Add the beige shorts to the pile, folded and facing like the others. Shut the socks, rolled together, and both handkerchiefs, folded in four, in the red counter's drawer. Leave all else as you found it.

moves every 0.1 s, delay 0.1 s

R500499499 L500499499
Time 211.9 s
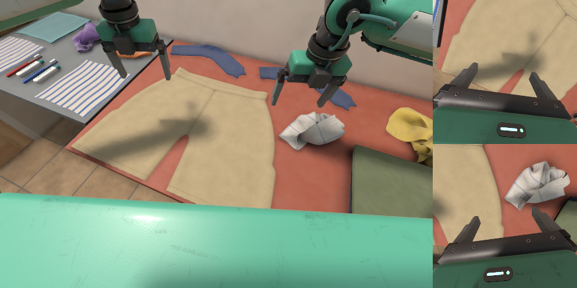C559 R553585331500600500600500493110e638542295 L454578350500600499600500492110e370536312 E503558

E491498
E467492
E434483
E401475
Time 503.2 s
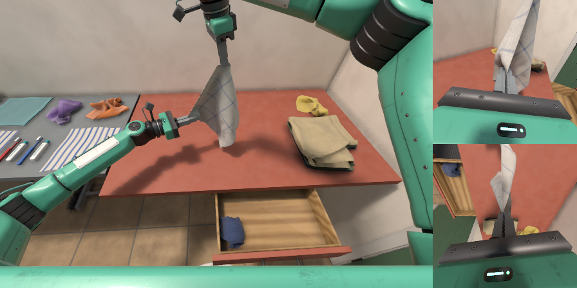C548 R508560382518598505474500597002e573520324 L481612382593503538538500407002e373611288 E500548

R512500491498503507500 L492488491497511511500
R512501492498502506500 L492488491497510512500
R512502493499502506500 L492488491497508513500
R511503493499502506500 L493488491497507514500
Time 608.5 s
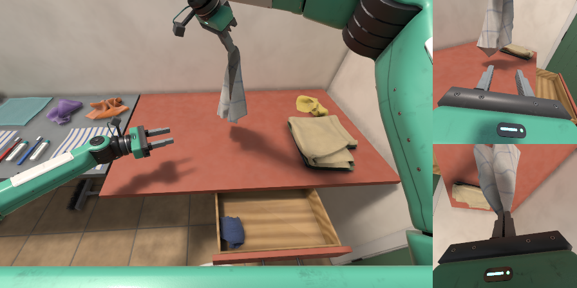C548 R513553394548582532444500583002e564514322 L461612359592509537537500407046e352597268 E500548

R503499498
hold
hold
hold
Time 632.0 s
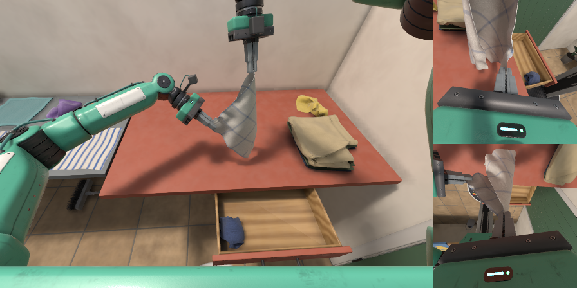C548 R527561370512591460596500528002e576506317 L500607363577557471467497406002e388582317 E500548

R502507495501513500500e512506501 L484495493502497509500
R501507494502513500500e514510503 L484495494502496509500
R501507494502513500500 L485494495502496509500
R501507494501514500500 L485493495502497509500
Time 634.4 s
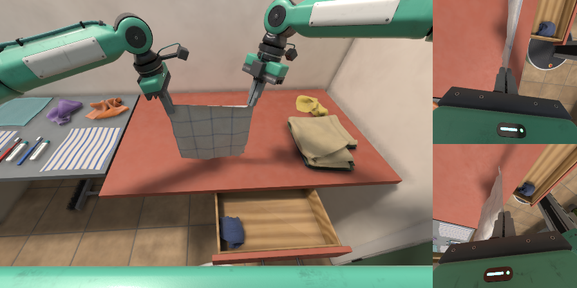C548 R527581360476595480566500425002e609513309 L466586359519598500500500400002e376544312 E500548

L499498499
hold
hold
hold
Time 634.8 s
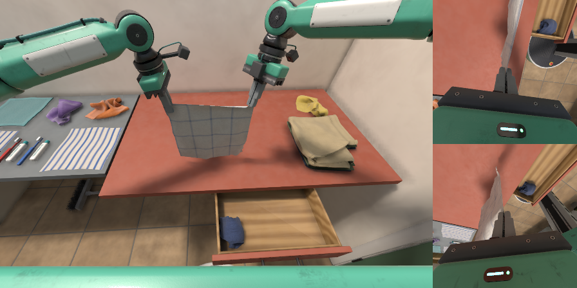C548 R527581359476595480565500424002e609513308 L466585359517599500500500400002e377543313 E500548

hold
hold
hold
hold
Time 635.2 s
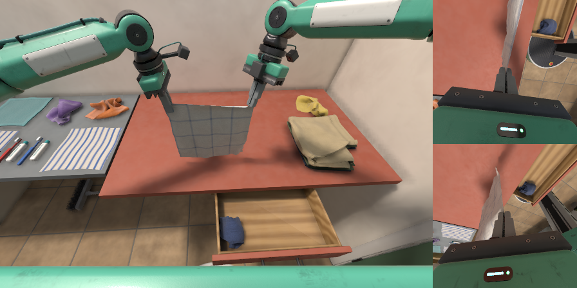C548 R527581359476595480565500424002e609513308 L466585359517599500500500400002e377544313 E500548

hold
hold
hold
R501499495500502500500 L500499495
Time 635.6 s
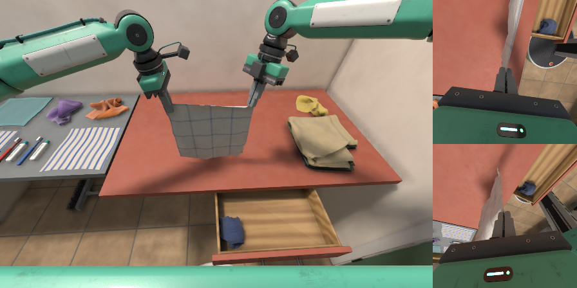C548 R527581359476595480565500424002e609513308 L466585359517599500500500400002e377544313 E500548

R501500491500503501500 L500499491
R502500488499504502500e506498495 L501500488
R502501486498506502500e508499494 L501500487
R502503486498508503500 L501502486
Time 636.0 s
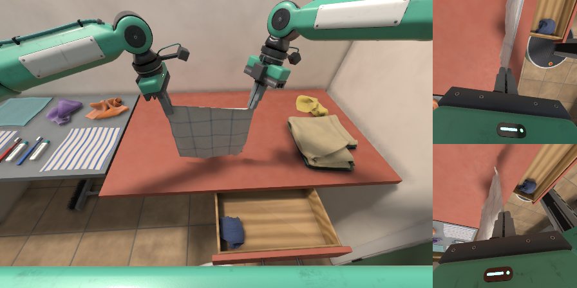C548 R528581357474594480562501421002e612512307 L466586356517599500500500400002e376544312 E500548

R503505486497509504500e517512496 L501503487e496499497
R503507489497509505500e518519498 L500505490
R502509492497510505500e516518498 L500506493
R501510495497510504500 L500507495
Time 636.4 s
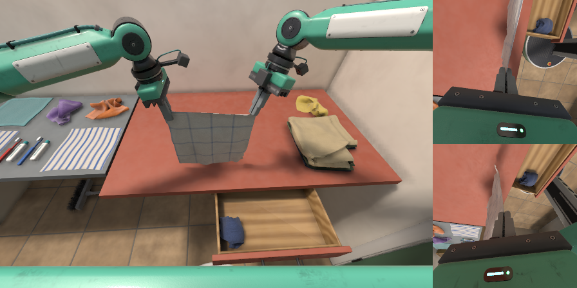C548 R528583352466592480551501414002e619516304 L466587352517598500500500400002e374544310 E500548

R501511497497510504500 L499507497
R501513499497509504500 L499510500
R501515503496509504500 L499513504498500500500
R501519511495509504500 L499518511497500500500
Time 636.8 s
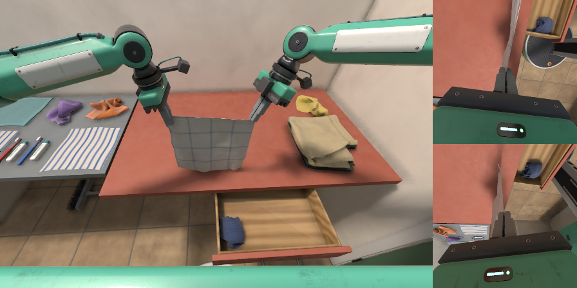C548 R528588351457588482538500408002e623521303 L466591351517598500500500400002e374545310 E500548

R501522517495509504500 L499521517497499500500
R500522519496507503500 L499522520497500500500
R499520520496505502500 L498520520497500500500
R499517521497503501500e490524516 L498518521497500500500e512508510
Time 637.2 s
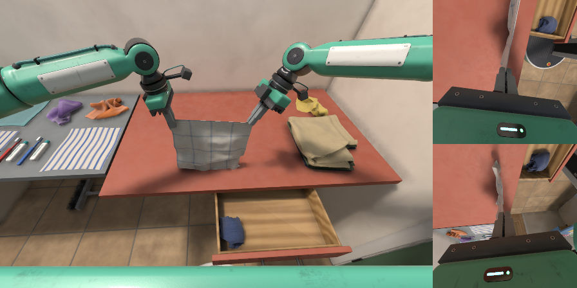C548 R528597357450584482527495404002e623528306 L466600357517598495500495400002e376550313 E500548

R499516521497501500500 L498516522497500500500e513505510
R500517523497500499500 L498516524497500500500e516508512
R500516524497500499500 L498516525497500500500
R499516524497500500500 L498516525497500500500
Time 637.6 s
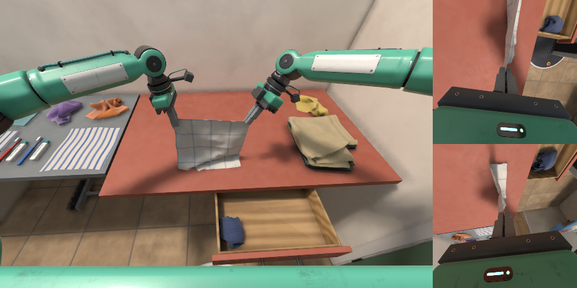C548 R528605367448583479525490404002e618536312 L465607367517598490500490400002e381553317 E500548

R500516524497500500500 L498515524497499500500
R500517524 L498516523
R499516523498500499500 L498517523498500500500
R499517523498500499500e476524515 L498517523498500501500
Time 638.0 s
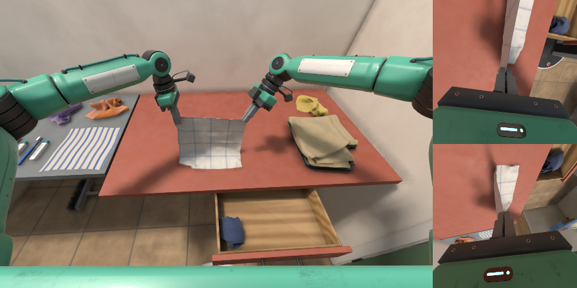C548 R527612378448582475525486404002e611543318 L465614377518597486500486401002e388557321 E500548

R500518523498500500500e476527514 L499517523498500501500
R500518522498500500500e474526513 L499517523498500500500
R500517521498500499500e469522514 L498517522498500500500
R500515519498500499500 L498515519498500500500
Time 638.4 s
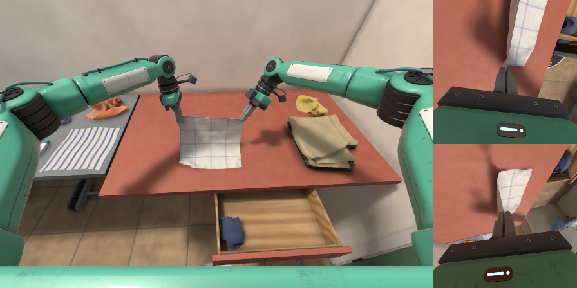C548 R527619388448581472525483405002e602553324 L465622388517597482500482402002e396561325 E500548

R500512515 L498513516
R500509511499500500500 L498510512499500500500
R500506507 L499506508
hold
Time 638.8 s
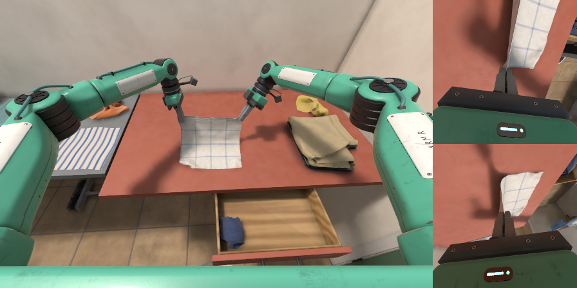C548 R527625395448580470525480405002e592559328 L465628395518596480500480402002e404565328 E500548

R501500500 L499500500
hold
hold
hold
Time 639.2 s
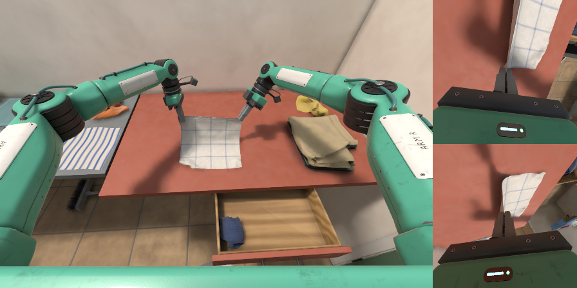C548 R527626396448580470525480405002e590560328 L465628396518596480500480402002e405565328 E500548

R501499497501500500500 L499499498501500500500
R501499495503500500500 L499499496503500500500
R501499493504500499500 L499499493504500501500
R501499491506500499500 L500499491506500501500e489497496
R501500489507500500500 L500500490508500500500e484495494
